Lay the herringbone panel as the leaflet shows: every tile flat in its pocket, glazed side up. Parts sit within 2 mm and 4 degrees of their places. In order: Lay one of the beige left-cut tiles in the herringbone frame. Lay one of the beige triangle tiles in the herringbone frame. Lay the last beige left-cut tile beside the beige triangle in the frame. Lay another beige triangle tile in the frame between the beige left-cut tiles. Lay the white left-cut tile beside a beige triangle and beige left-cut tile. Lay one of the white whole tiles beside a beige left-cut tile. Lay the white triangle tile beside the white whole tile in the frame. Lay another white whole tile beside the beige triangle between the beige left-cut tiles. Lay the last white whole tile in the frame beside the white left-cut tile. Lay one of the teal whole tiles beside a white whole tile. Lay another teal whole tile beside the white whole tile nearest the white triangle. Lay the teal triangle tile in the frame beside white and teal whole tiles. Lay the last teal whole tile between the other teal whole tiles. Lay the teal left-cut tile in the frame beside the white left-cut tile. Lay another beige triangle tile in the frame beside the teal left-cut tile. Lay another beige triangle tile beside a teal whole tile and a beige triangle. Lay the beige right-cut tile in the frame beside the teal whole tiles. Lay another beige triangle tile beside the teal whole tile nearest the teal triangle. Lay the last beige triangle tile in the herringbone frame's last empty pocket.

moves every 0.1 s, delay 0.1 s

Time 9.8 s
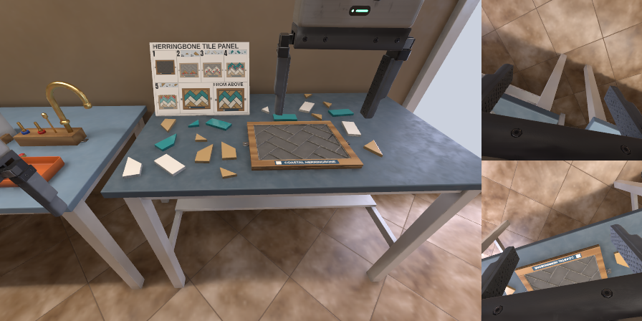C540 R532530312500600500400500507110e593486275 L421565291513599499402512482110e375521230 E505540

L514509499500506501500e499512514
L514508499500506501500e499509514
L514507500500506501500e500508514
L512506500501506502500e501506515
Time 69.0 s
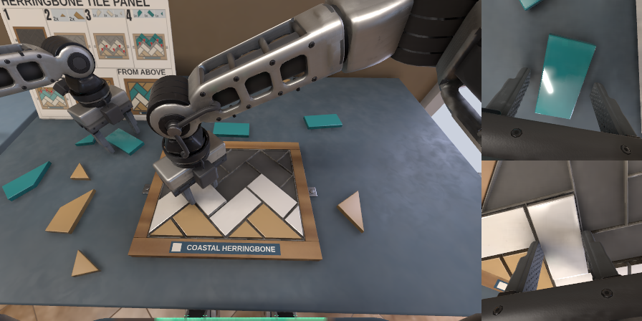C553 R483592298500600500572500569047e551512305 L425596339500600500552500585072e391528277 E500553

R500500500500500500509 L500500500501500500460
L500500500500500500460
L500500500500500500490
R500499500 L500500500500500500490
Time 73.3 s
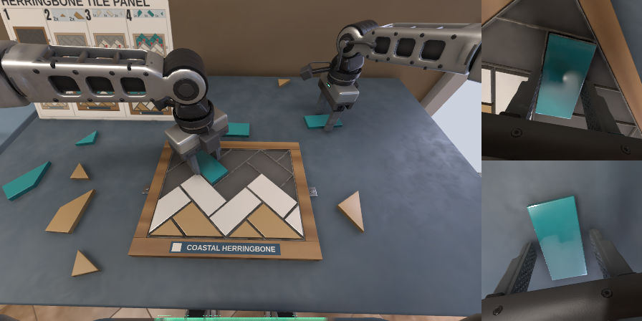C553 R563596360500600500489500599049e595523298 L484592317501600501571499570057e414527297 E500553

R500500500500500500490
R500498500500500500490 L500498500
R500494500500500500490 L500495500
R498487499500501500500 L498490500500499500500
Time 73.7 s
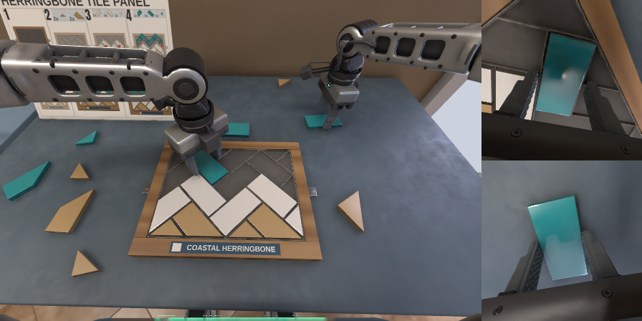C553 R563595360500600500489500599047e595523298 L484591317501600501571499570056e414526297 E500553

R495479496500503500500 L495485501500497500500
R488477488500507500500 L486486504500491500500
R478480478500513500500 L472491507500483500500
R468487468500519500500e505482495 L458496510500475500500e471495480
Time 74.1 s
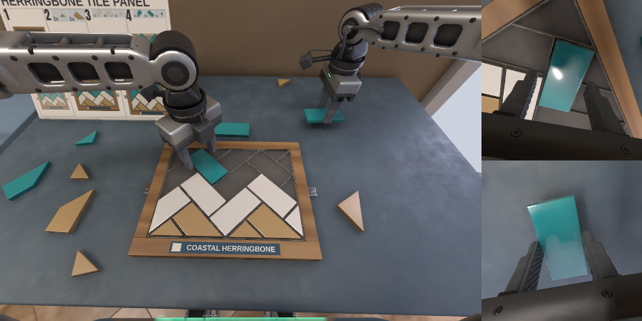C553 R559588356500600500496500600047e596519297 L479586318501600501565499576056e412524296 E500553

R461494461500523500500e502485497 L448499513500469500500e466496475
R459498458500525500500 L442500514500466500500e466497472
R458500458500526500500 L440501514499465501500
R458500457499527500500 L441500514499465500500
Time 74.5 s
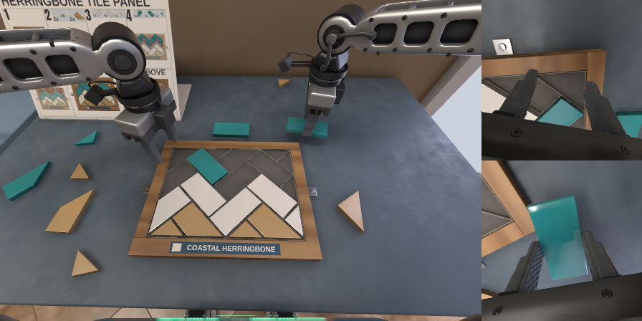C553 R543585340500600501530499596047e598513295 L457586323500600501524499597056e398523286 E500553

R457500457499527500500 L441500515500464500500
R460502460500525500500 L441500514500464501500
R465505465500522500500e481492508 L441500514500465501500
R474506474500516501500 L442500515500465500500
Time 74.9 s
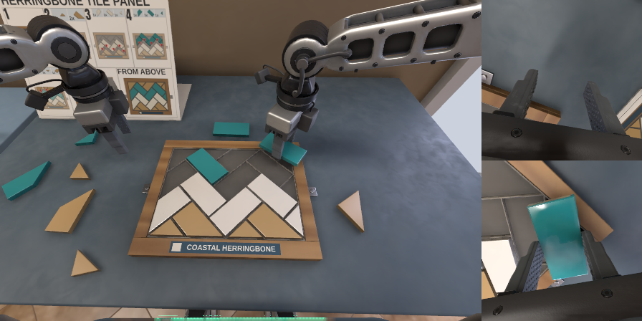C553 R524586321501600501565499576047e589509299 L429585330500600500466500594056e386524272 E500553

R484505484500510501500 L442501515500465500500
R493504493 L445503513500467501500
R498502498499502500500 L451505512500471501500e496500494
L463507509500478500500e498500498
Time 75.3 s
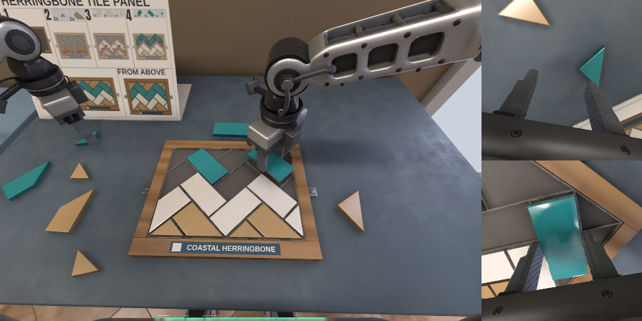C553 R520588316500600501572499570047e586509300 L408586335500600500429500571056e384525267 E500553

R500499500500500500500 L478506506500487500500
L490504502500494501500
hold
hold
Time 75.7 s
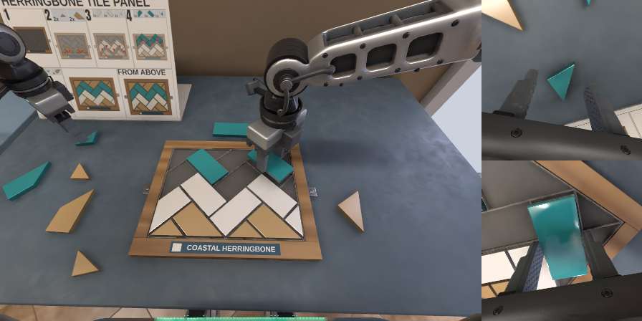C553 R520588316500600500572500570047e586509300 L399589337500600499418500557056e384525267 E500553

hold
R501503500 L503505503
R501506500500499500500 L505509506501501500500
R501508501 L506512506
R500507501 L505512505
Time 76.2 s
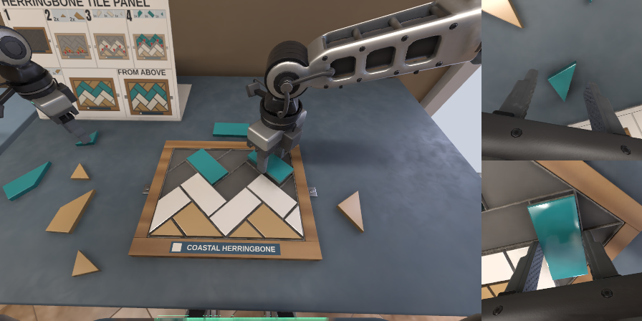C553 R520590316500600500572500570047e586510300 L400591338500600500418500557056e384526268 E500553

R500505500 L504511504
R500503500 L502509502
L501506501
L500504500
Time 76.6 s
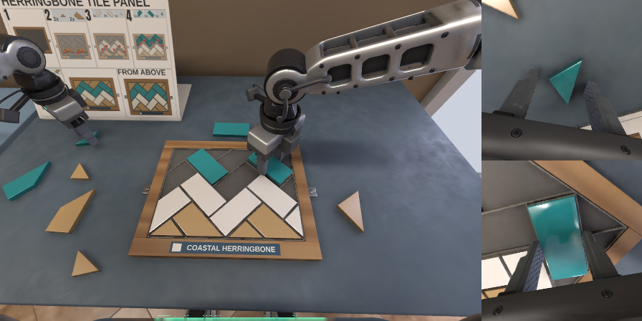C553 R520592316500600500571500570047e586512300 L402596339500600500418500558056e386528270 E500553

hold
hold
hold
hold
R500500500500500500510 L500500500500500500460
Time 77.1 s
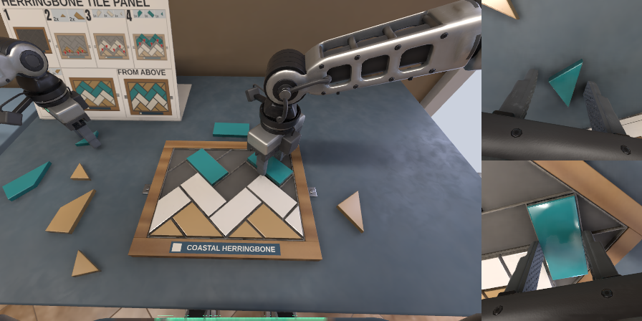C553 R520592316500600500571500570047e586512300 L402596339500600500418499558056e386528270 E500553

R500500500500500500509 L500500500500500500460
L500500500500500500460
L500500500500500500490
L500500500500500500490
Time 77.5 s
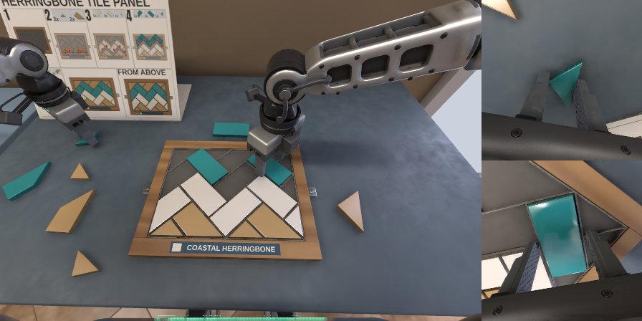C553 R520592316500600500571500570057e586512300 L402596339500600500418499558030e386528270 E500553

R500497500 L500497500500500500490
R500492500 L501492500
R503483504500497500500 L505483499500503500500
R507476510500493500516 L512477496500507500500
R516472525500485500500 L527478492500515500500
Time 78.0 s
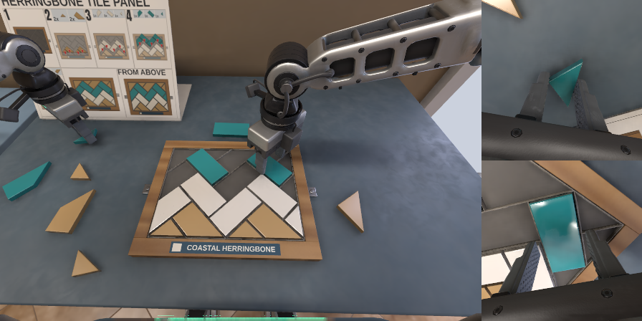C553 R521589317500600500570500571056e587510300 L403593339500600500419500559030e385527270 E500553

R525473540500476500500e507497496 L543484487500524500500e501492502
R532479552500468500500e510500495 L557492484500533500500e504493508
R536488557500464500500 L565497481499537499500e508497512
R534495553500466500500 L568500479499539499500e513498518
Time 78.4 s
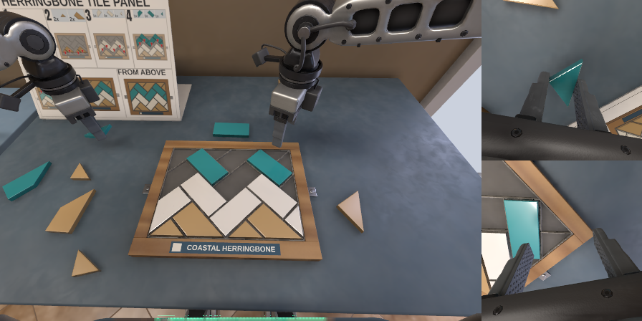C553 R530578333500600500544500590072e591508297 L419586335499600501443499582030e386523271 E500553

R529499546500471500500 L569500479499539500500
R519501530500480500500 L569500480500539500500
R510501516501489499500 L568500480500539499500
R503501506 L568500479499539499500
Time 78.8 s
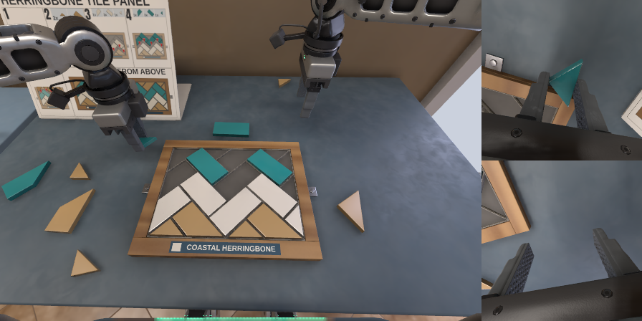C553 R542576352499600499503501600072e590512299 L452585325500600500504500600030e396523284 E500553

R500500502501499500500 L568500479499539500500e540499533
L568500480500539500500e546497532
R500500500500500500500 L568500480500539499500e550498529
L568500479500539499500
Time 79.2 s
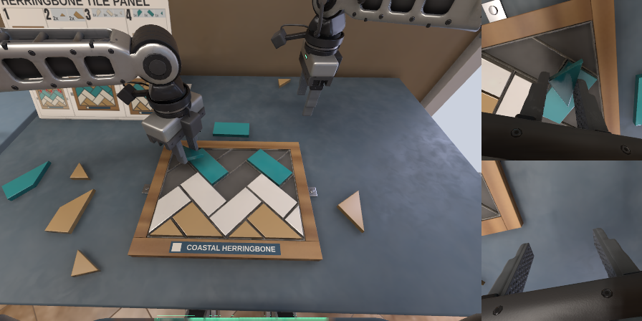C553 R543576353500600500500500600072e590512299 L481585316500600500558500581030e415522297 E500553

L568500480500539499500
L568500480500539500500
L567501480500538500500
L561503482500534499500e559503505
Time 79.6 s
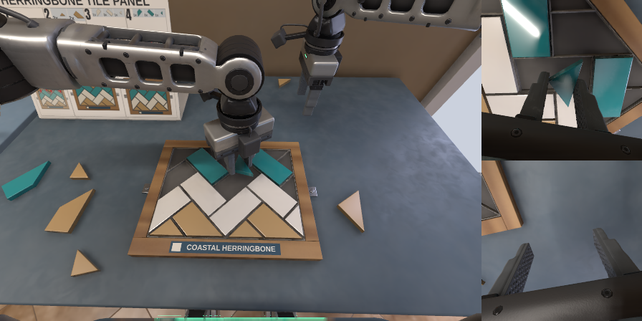C553 R543576353500600500501500600072e590512299 L507585309500600499591501542030e435524304 E500553

L551506485500529499500e550501500
L533506490500519499500e532502498
L517505495500510499500e516503499
L506503500e505503499
